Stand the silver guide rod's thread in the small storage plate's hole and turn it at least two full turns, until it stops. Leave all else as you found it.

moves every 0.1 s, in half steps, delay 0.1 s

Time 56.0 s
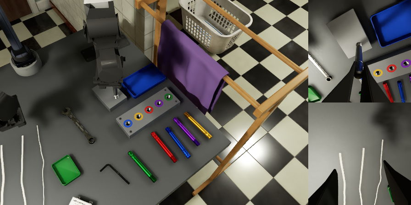C558 R396673340496600501584503554075 L474667377501600501600499493014

L500502494500628500500
L497498494501630501500
L496494493500626503500
L494490494500628503500
L493486493499620501500
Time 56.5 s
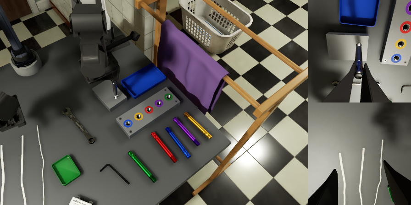C558 R396673340496600501584503554075 L476667376502600501544500410014

L492484497497584503500
L490484498
hold
hold
L489490500494504503493
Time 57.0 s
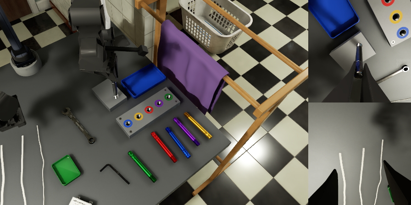C558 R396673340496600501584503554075 L476667375502600502490502401014

L487494498491504503510
L487494498
hold
L490498498497502503500
L493498499497494503511
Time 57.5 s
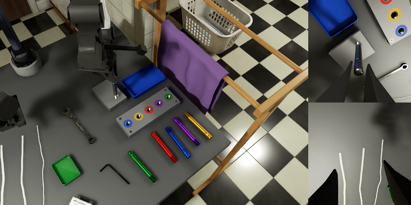C558 R396673340496600501584503554075 L476667375502600500489500401024

L496500496497452503500
L497504491496404501500
L497506489496374501500
L497508489496368501500
L499508493496364501500
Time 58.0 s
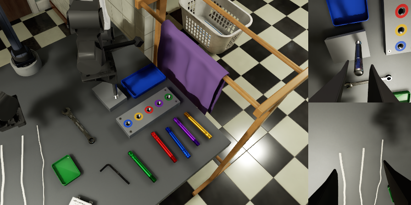C558 R396673340496600501584503554075 L475667375502600499529499404035

L500508494496364501500
L500506497497362503500
L500502497499364501500
L499500499499362501500
L496500501497364500500
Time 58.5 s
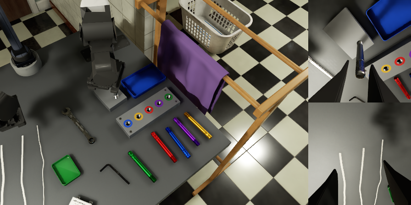C558 R396673340496600501584503554075 L474669376501600500600499496035

L497500497497364500500
L497500497496364501500
L501500499494364500500
L501496501494364500500
L500496500497366500500
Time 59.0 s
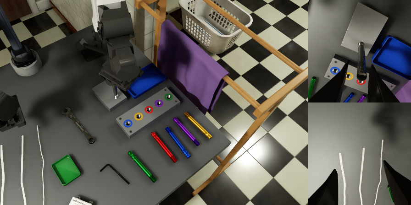C558 R396673340496600501584503554075 L474670375501600500548500588035

L500496500497368500500
L501500501499396501500
L501500504499428501477
L501500504500462500500
hold
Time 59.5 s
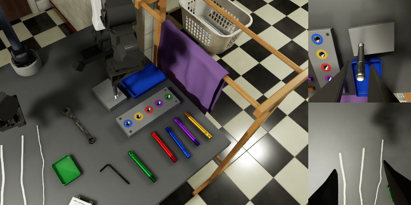C558 R396673340496600501584503554075 L474669374502600499460502592026

hold
L503498500497506500500
L501498499499546499497
L501498496499592499500
L501498496501620499500
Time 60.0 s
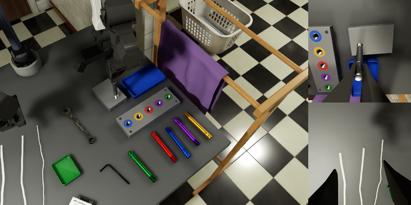C558 R396673340496600501584503554075 L473669375501600500458501591014

L504498496501626499500
L506498494501626499500
L507500493499626499500
L506500492499628499500
L506500492499628499500
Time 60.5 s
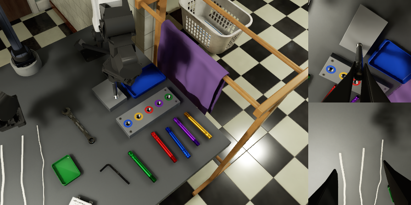C558 R396673340496600501584503554075 L473669376500600501558499581014

L504500493499626499500
L503502494497626500500
L503502492497626500500
L502502490496626499500
L500502489496628499500
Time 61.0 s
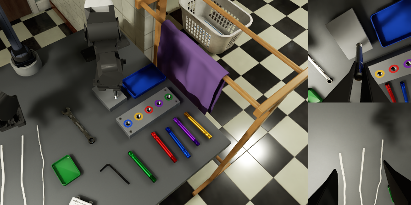C558 R396673340496600501584503554075 L474669377501600501600499492014

L500504489496626499500
L497504489497628500500
L496502490497628500500
L494502494499628501500
L494504497500618503500
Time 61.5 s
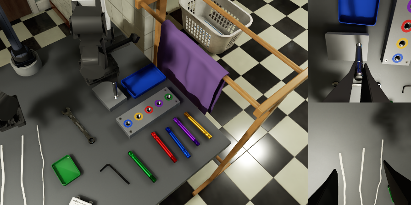C558 R396673340496600501584503554075 L476669376502600500553499415014

L494504500501578501500
L493502501501536501500
L493502504500510503500
L493502504
L493502504500502503510
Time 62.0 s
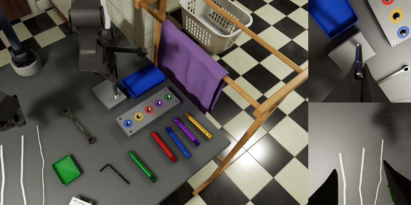C558 R396673340496600501584503554075 L476669375502600500490500401014

hold
hold
hold
L494502503500494503511
L494500497497452503500
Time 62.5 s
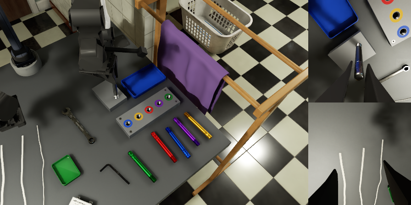C558 R396673340496600501584503554075 L476669375502600500489500401024

L494496491496404501500
L496496487496374501500
L497500489496366501500
L496502493496364501500
L499502496496362501500
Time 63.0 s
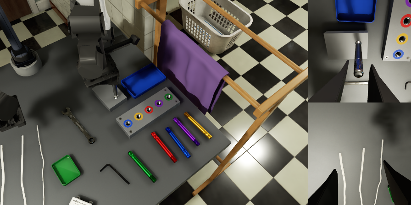C558 R396673340496600501584503554075 L475669375502600500558499419035

L499502496497364503500
L499502499499364501500
L499500501499364501500
L499500501497362500500
L500500497497362500500
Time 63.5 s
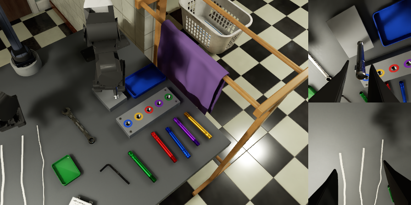C558 R396673340496600501584503554075 L474669376501600500600499506035

L499498496496364501500
L500498497496366501500
L501496499494366500500
L500496500497362500500
L501498501497368500500
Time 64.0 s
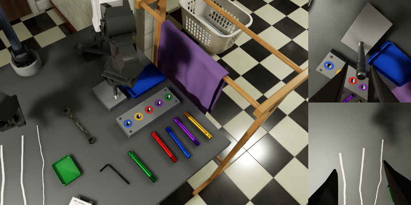C558 R396673340496600501584503554075 L474670375502600499529500596035

L501500501499396501500
L501500504499428501477
L500500506500462500500
L500500506500484500500
hold
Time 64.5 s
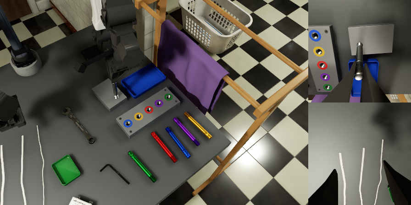C558 R396673340496600501584503554075 L474669375501600500457500590014

L500498500499506499500
L500498497499546499497
L501498496499592499500
L503498494501620499500
L503498497501628499500
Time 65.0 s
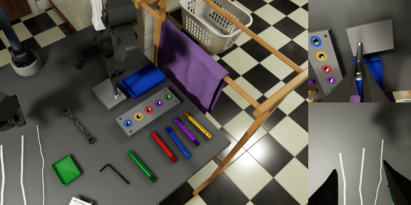C558 R396673340496600501584503554075 L473669375501600500480501598014

L504498496501626499500
L504500493500628500500
L504500493499626499500
L504500493499626499500
L504500493499626499500
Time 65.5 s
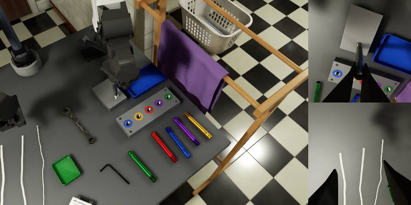C558 R396673340496600501584503554075 L474669376501600501574499567014

L501502496500628500500
L501502493499628499500
L503502492499628499500
L500502492497628500500
L499504490497626500500
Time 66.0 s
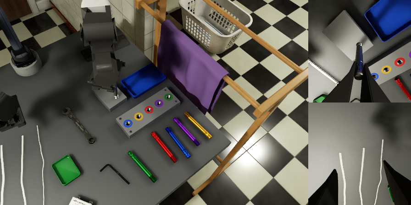C558 R396673340496600501584503554075 L475669376501600501596499471014

L497502491497626500500
L497502491497628500500
L497502494499628501500
L496502499500618500500
L494502500500580500500
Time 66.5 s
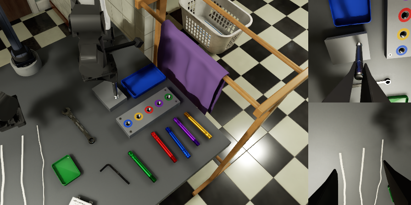C558 R396673340496600501584503554075 L475669376501600500524500403014

L493502501500538500500
hold
hold
L494502503500502503510
hold
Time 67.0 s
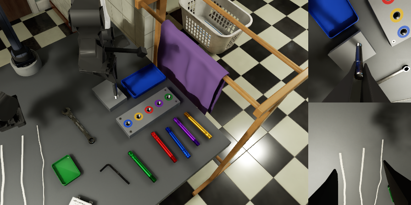C558 R396673340496600501584503554075 L476669375502600500490500401014

hold
hold
L497500500499476501511
L497496494496430501500
L496496490496390501500
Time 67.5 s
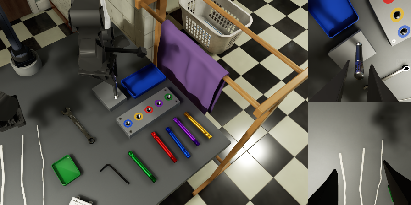C558 R396673340496600501584503554075 L475669375502600500494500400035

L497498489496374501500
L497502491496372501500
L499504496496372501500
L499502496496372501500
L500500497499372501500
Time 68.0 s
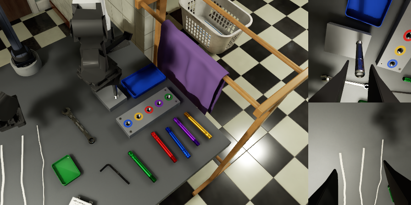C558 R396673340496600501584503554075 L475669375502600500579498439035

L500498494499372501500
L500498494496372501500
L499500496496372501500
L499500499496372501500
L497500500496372501500
